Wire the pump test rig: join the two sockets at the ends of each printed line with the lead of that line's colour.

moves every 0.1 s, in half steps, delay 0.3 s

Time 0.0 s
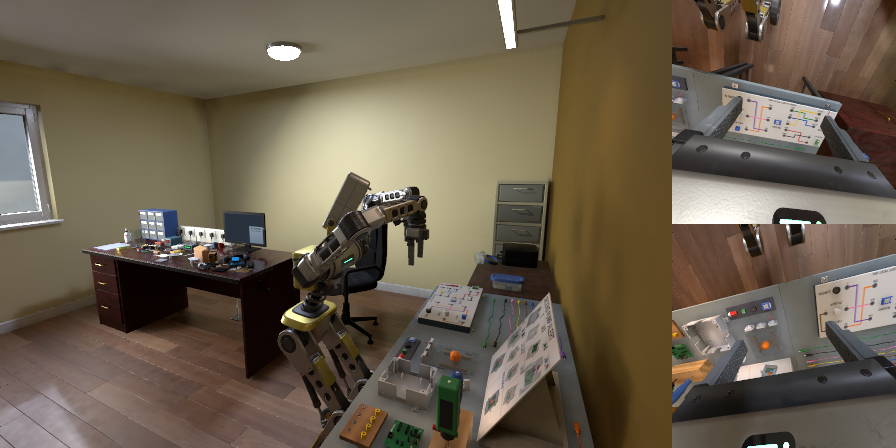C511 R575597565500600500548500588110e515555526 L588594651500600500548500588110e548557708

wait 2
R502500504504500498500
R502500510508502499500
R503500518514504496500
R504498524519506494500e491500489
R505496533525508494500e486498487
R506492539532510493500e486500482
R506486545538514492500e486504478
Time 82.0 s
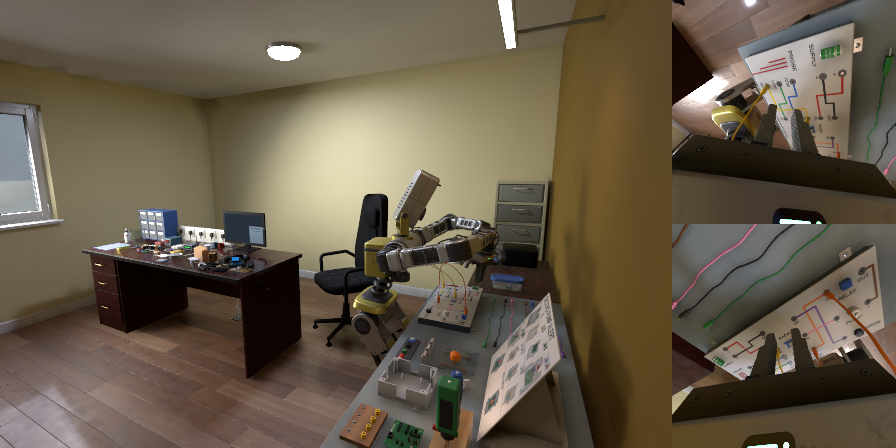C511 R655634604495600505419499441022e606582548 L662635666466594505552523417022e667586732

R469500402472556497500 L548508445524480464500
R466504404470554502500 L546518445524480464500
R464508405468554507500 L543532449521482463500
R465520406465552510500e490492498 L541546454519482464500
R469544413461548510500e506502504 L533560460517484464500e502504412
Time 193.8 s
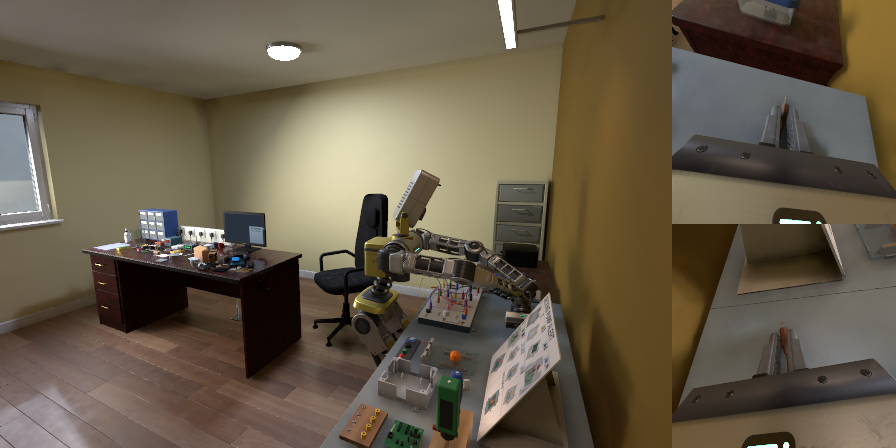C511 R666670532473560425406500534011e618606559 L723670636537560571589500453011e667611654

R500498500 L500498500
R502490504 L498486496
R503476507 L496470491499500503500
R507460510503500497500 L492448486494502507500
R507446512506498493500e494456492 L490430482487508510500e519430524
R510432518512494486500 L489412479477514518500e521410543
R511418521517492480500 L482400473469520524500e519404559
R509408527524490475500 L467396464462526529500
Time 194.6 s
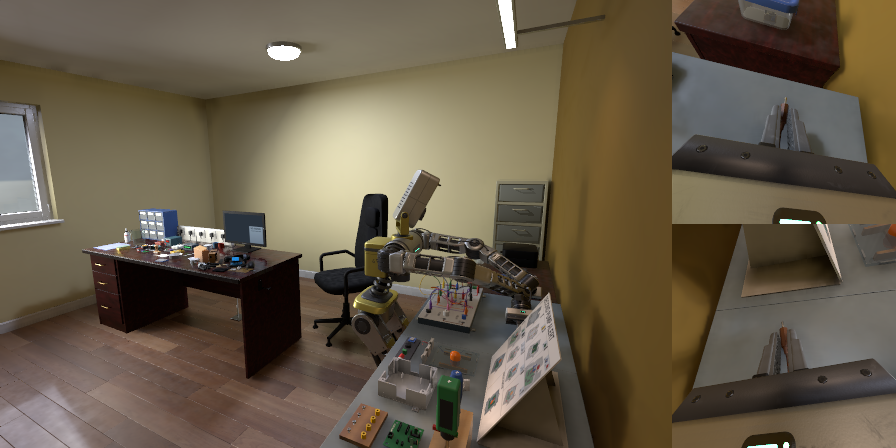C511 R667664534474562426406501534011e617600558 L722662633537563568588501452011e669602657

R501408532527488471500 L451408456459532531500
R481418543532488469500 L431436449459534531500
R459436552535488470500 L413464444461536530500
R438464559538488473500 L399486441462538529500e509492546
R422488562544488475500e396498434 L392500440465542530500e509504535
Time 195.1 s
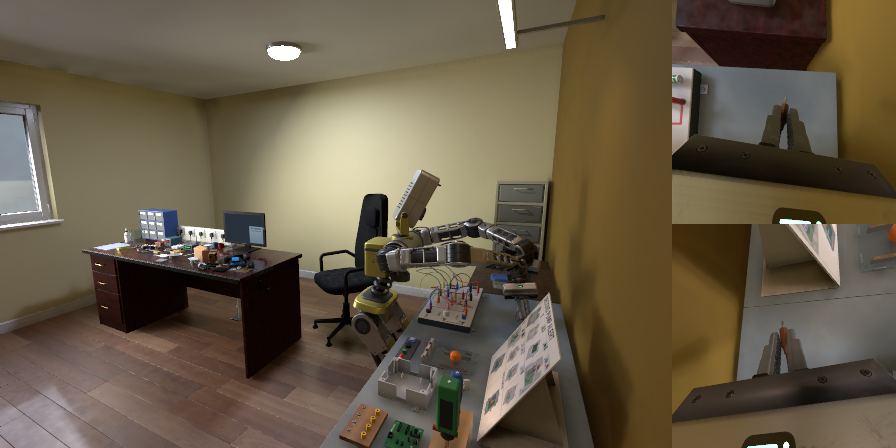C511 R669641542496579439405517527011e604583545 L713637624530589535573502432011e673582674

R413502561548488480500e391514438 L388508437471544534500e509516516
R413506561550488485500e394528445 L386510436476544536500e508526492
R417510559553488493500e400538458 L383510435483546538500e504530468
R418510557554490499500e403540467 L381510435490546539500e495532448
R419510554555490503500e407542476 L382508433498544540500e485534424
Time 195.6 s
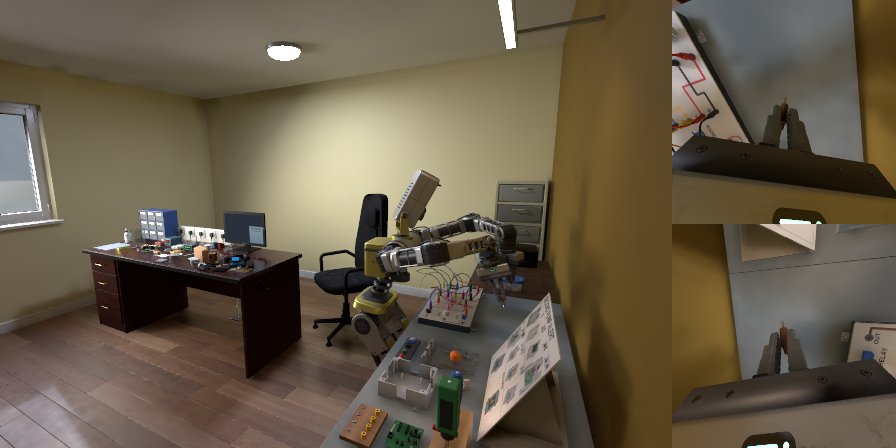C511 R650634558523594474408530525011e576583528 L685634608508600497543493410011e675583681

R418510557554490505500e410542484 L385506434503542542500e475534411
R418512557553490508500e414542491 L386506436505540543500e464536405
R418518557554488510500e417544498 L388510437506538541500
R422536553550488511500e421540503 L394522439508534538500
R434554543545490509500 L403538446506528534500
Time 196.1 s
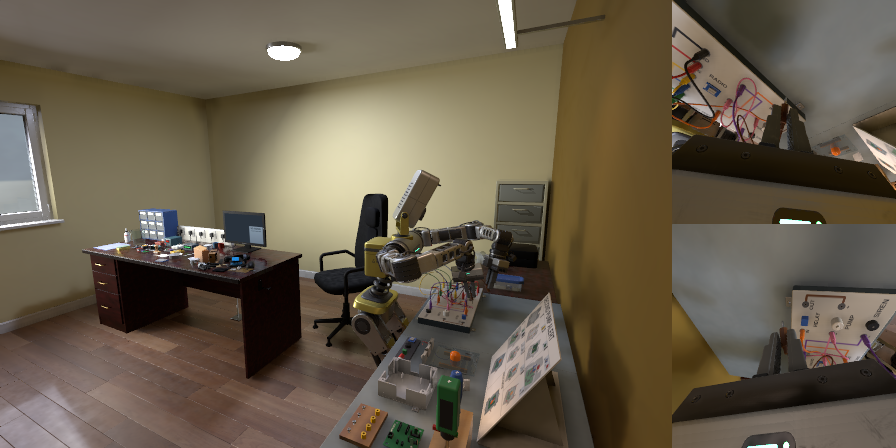C511 R625636575523593528405515528011e551594522 L650636588464593499500499400011e670592660

R458566529529494507500 L432560464503518527500
R481568512515498505500 L464576481501510517500
R495558504 L488572492501504506500
R499544498 L497554497
R499524498 L500528500500500500500
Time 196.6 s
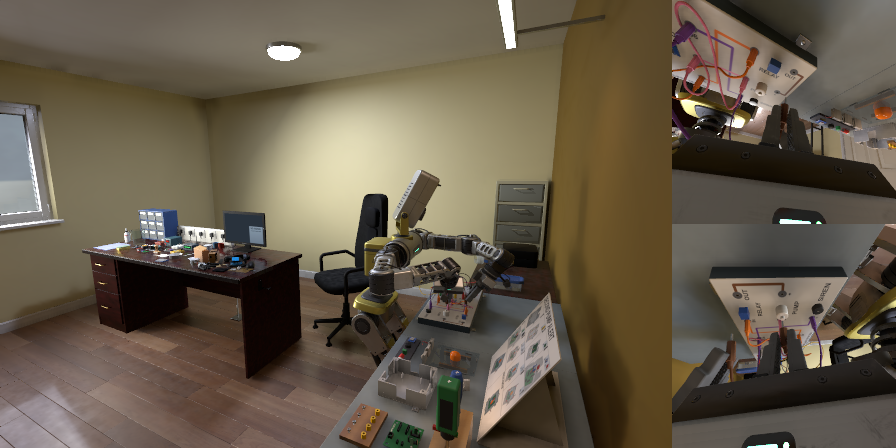C511 R611648584515580558403501524011e537603524 L629646576442580513478500402011e656606641

R500508500 L503510501
hold
hold
hold
hold
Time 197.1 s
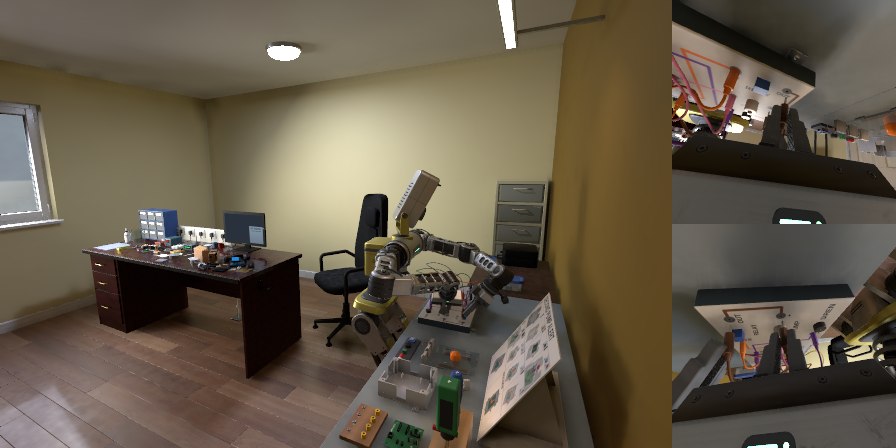C511 R611656584514579559403500524011e537604524 L628656576440579514477500403011e655611640

hold
hold
hold
hold
hold
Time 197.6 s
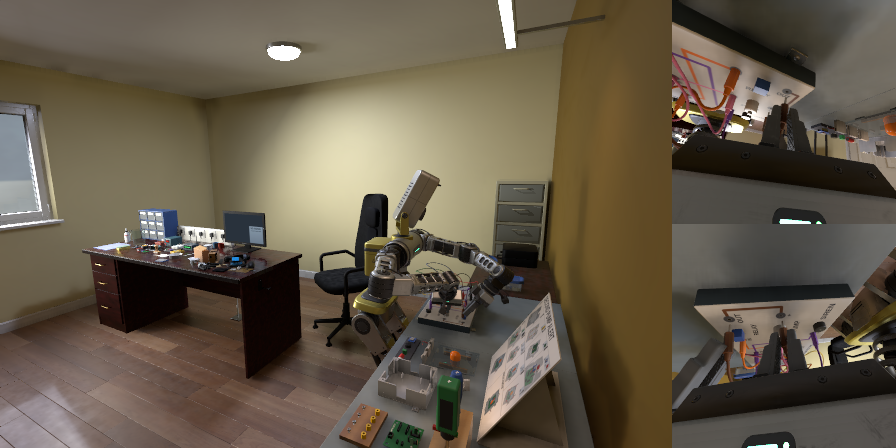C511 R611656584514579559403500524011e537604524 L628656576440579514477500403011e655611640

hold
hold
hold
hold
hold
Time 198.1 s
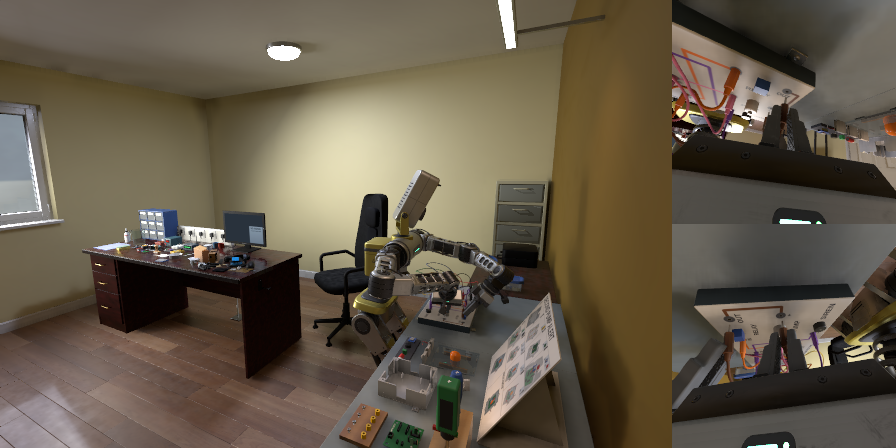C511 R611656584514579559403500524011e537604524 L628656576440579514477500403011e655611640

hold
hold
R499502498 L500502500
R498506496501500497500 L502506499
R498508496500500496500 L502510499498500501500
R499510498 L500510500
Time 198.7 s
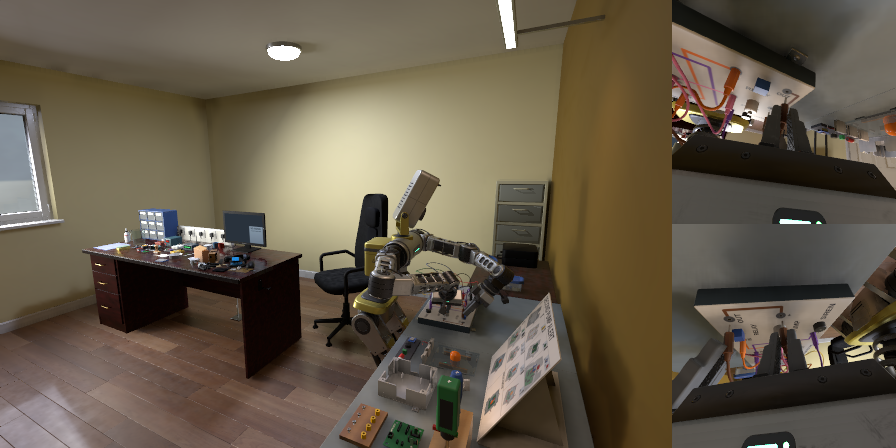C511 R611656584514579559403500524011e537604524 L628656576440579514477500403011e655611640

R500510500 L500510500
R500510500 L500512500
R500510500 L500512500
R500512500 L500512500e499498498
R500514500 L500514500
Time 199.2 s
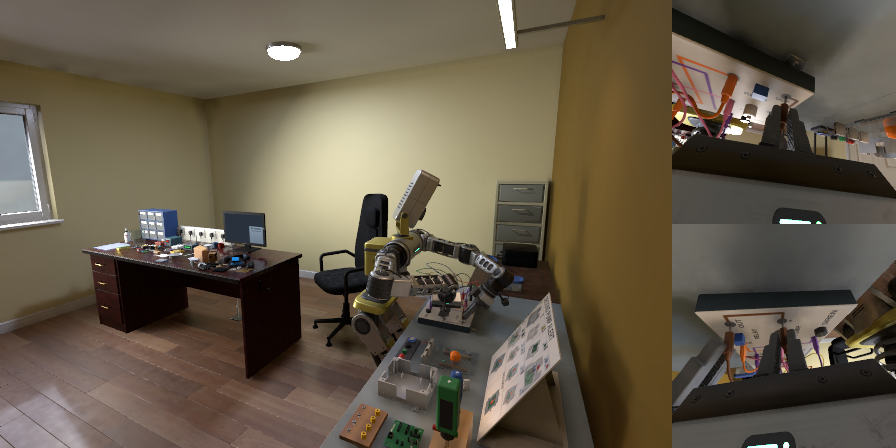C511 R610659584516579559403502524011e536605524 L628659576440579513477499403011e655612640

R500516500 L500514500
R499516498 L500516500
R499520498 L499520498
R499522498 L499522498501500497500
R499524498 L501524497
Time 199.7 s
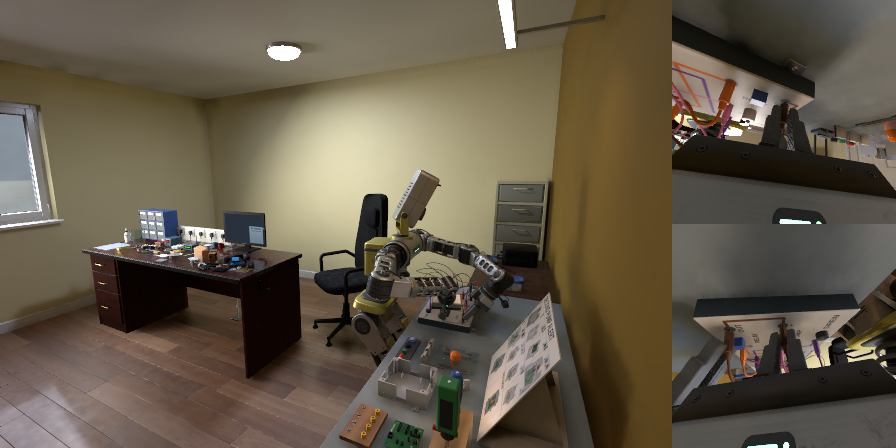C511 R610661584516578560403502524011e536606524 L628661576439578513477498403011e654613640

hold
hold
R499514498 L500514500
R499508498 L500508500
R499504498 L500504500
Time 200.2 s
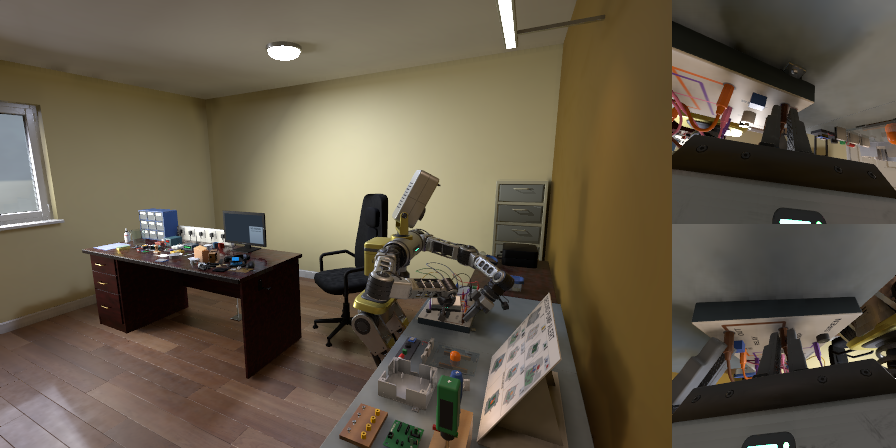C511 R610662584517578560403502524011e536606524 L628662576439578514477499403011e654613639

R500500500 L500500500
L500498500
hold
hold
R500500500500500500511 L500498500500500500511
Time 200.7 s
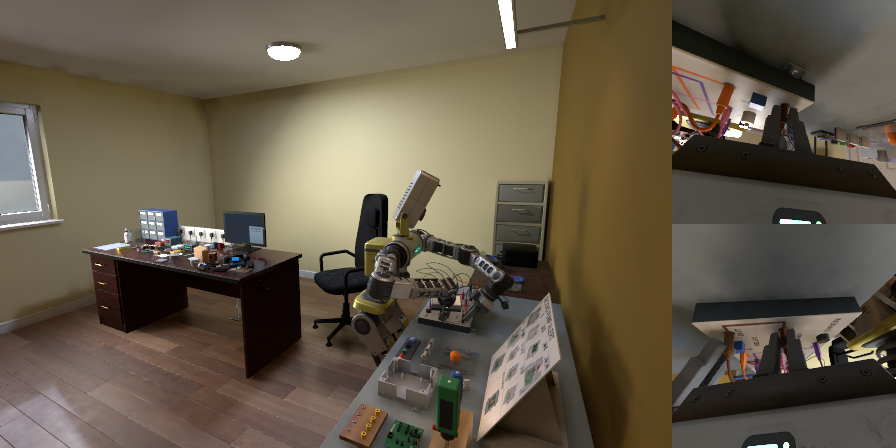C511 R610662584516579560403502524011e536606524 L628662576440579514477499403011e654613640

hold
hold
hold
R499498498 L502498499
R499492494 L509488496
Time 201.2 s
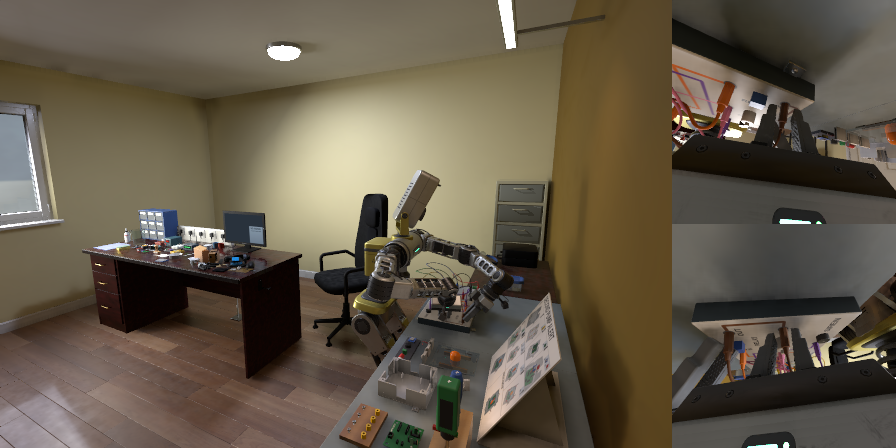C511 R610662584516579559403502524022e536606524 L628661576441579514477499403022e654613640

R497484488 L517474495
R494474481 L528456495
R494462476 L534436492499498498500
R493450473497500499500 L533414495497492488500
R494438475495500498500 L531402502495484478500e531428526
R495428478489502494500 L540404527495476472500e555420563
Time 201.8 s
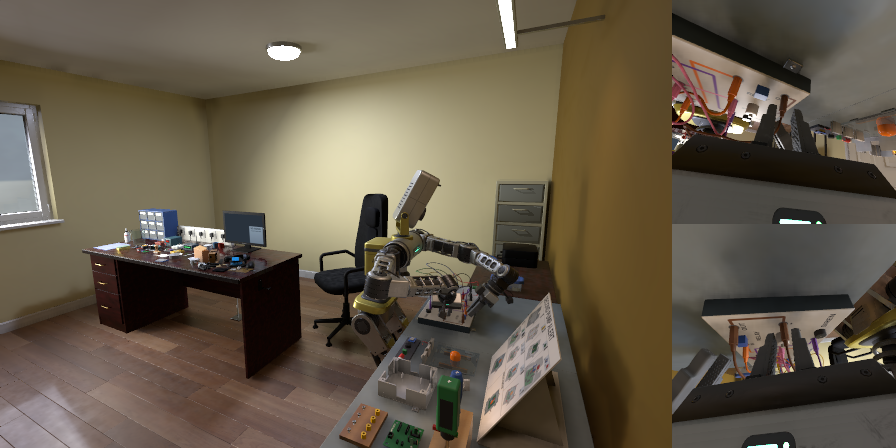C511 R609656580516579559403502524022e533605525 L634652574441580513477499403022e653608638

R501422482483506490500 L547418549494472470500
R518420486479506487500 L554436571491468469500
R535424490477506486500 L555448583486466467500
R553430493476508484500 L558456590483464466500e548448638
R566434496473508483500e566460487 L560458594481462467500e531450639
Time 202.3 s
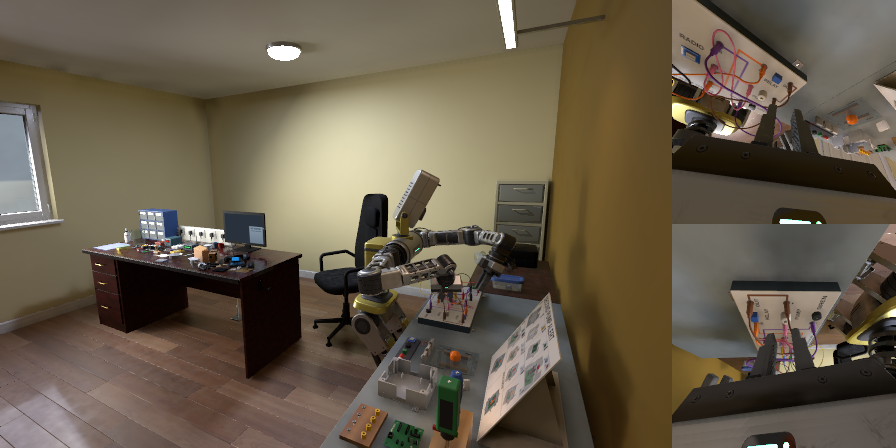C511 R610636574524584549404512526022e529602526 L645629584462593497500496400022e667589657

R575438497472508481500 L560458596480462469500e516460641
R577442498472508481500 L561458598477462471500
R575446497475508482500 L561458598476464473500
R571450498476508484500 L560458594477466477500
R562456498481506486500 L555462588479472481500
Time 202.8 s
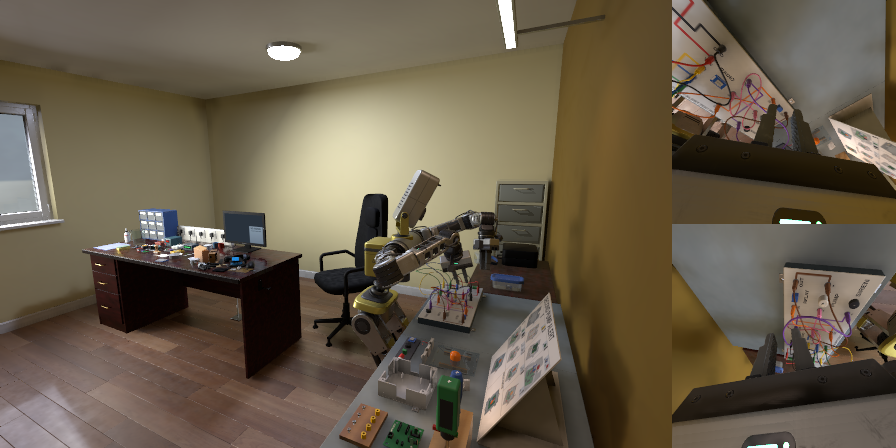C511 R628618573540588524410534527022e547592523 L662617609498596471530472409022e675578695

R551462498486504488500 L550466577480478484500
R540470498490504491500 L538474560487484490500e476512576
R530478498494502496500 L527480543491490495500
R516490497497500497500 L516490523497496497500
R506496499
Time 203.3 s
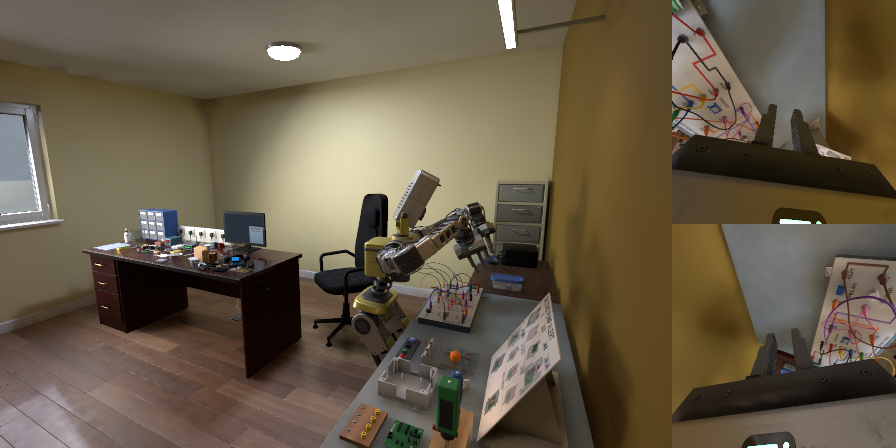C511 R644606572552585507416548525022e561583525 L676606632523586455545449427022e669581724

R500500500500500500500
L499500498500500500500
L500500500
B492500500
B478500500
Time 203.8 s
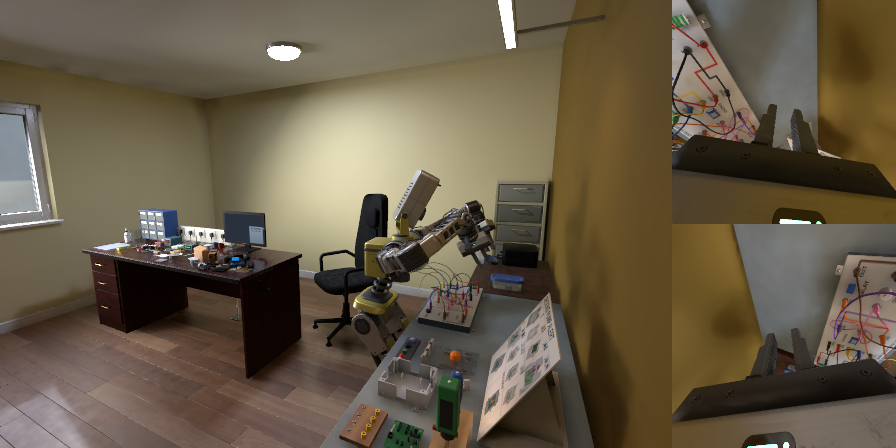C511 R645605572552585507416549525022e563582526 L678605634524585454545448428022e668582728

B463500500
B452500500
B446500501
B447500501
B454500500
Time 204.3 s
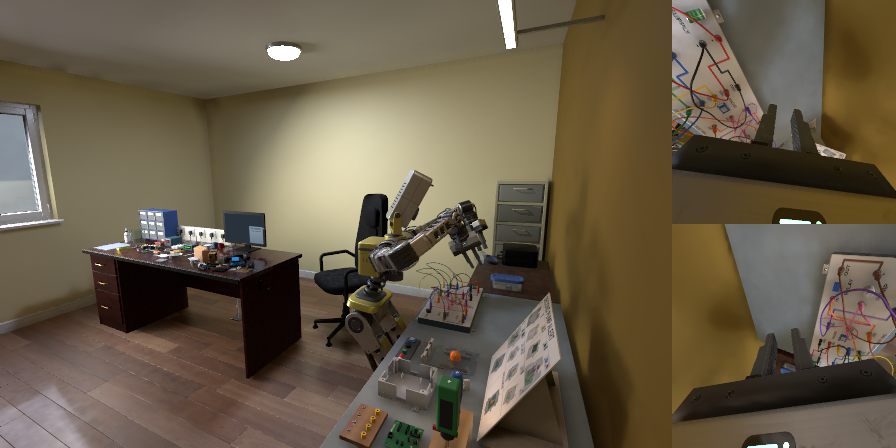C511 R633605578552585507416549525022e551582532 L665606640524585454545448428022e655582734

B467500500
B483500500
hold
hold
hold
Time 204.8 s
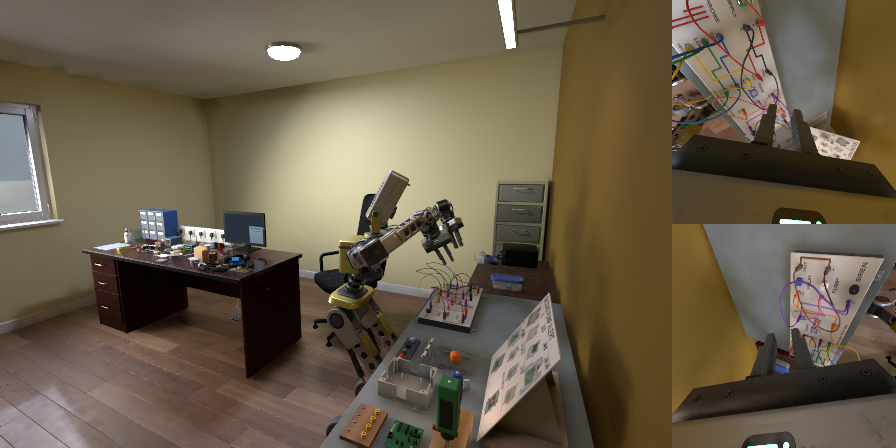C511 R613605589552585507417549525022e532582542 L645605651525585454545448428022e636582744

hold
hold
hold
hold
hold
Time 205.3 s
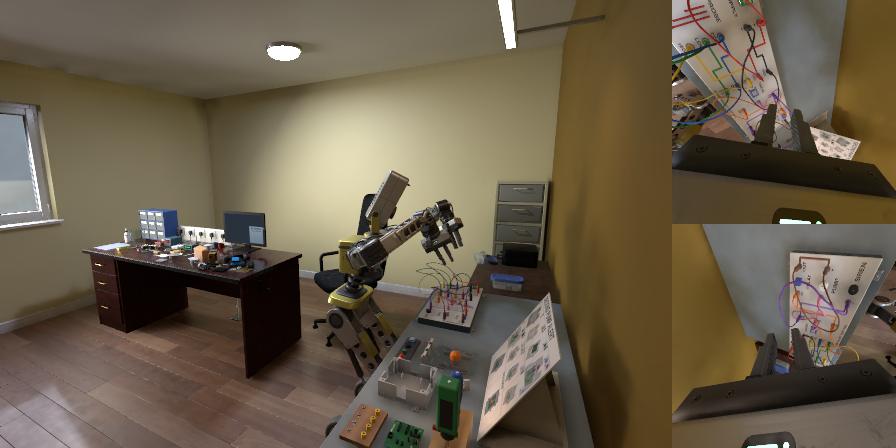C511 R614605588552585507416549525022e532582542 L647605650525585454545448428022e637582744

hold
hold
hold
hold
hold
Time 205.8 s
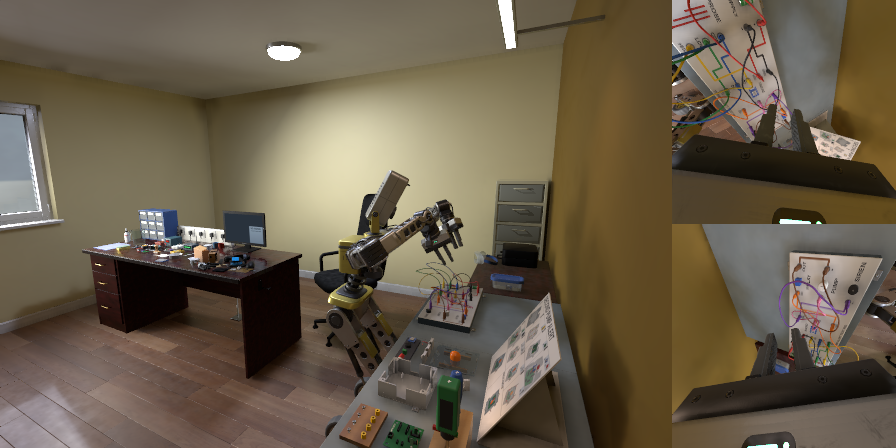C511 R614605588552585507416549525022e532582542 L646605650525585454545448428022e637582744

done
